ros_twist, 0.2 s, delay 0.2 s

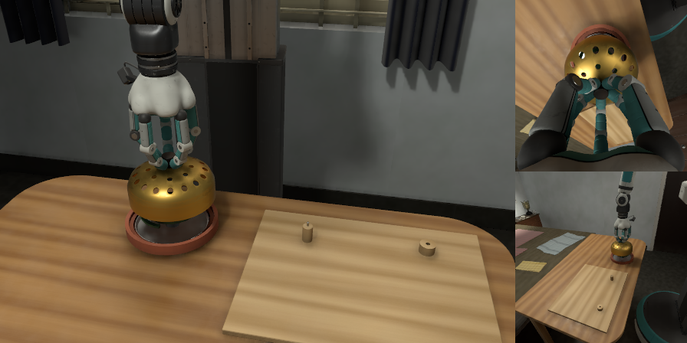R 458 -8 152, 1 0 -100, 4 100 0, 17, tips 0 -16 146, 15 -5 146, 10 14 147, -11 14 147, -16 -5 147. Camera 1182 229 570, -85 -10 -51, -12 99 -1

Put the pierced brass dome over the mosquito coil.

twist: {linear: {x: -0.003, y: -0.003, z: -0.012}, angular: {x: 0.00, y: 0.00, z: 0.00}}
gripper: {position: 0.002}
thumb: {thumb_x: 0.000, thumb_y: 0.000, thumb_z: 0.000}
index: {index_x: 0.000, index_y: 0.000, index_z: 0.000}
middle: {middle_x: 0.000, middle_y: 0.000, middle_z: 0.000}
ring: {ring_x: 0.000, ring_y: 0.000, ring_z: 0.000}
little: {little_x: 0.000, little_y: 0.000, little_z: 0.000}
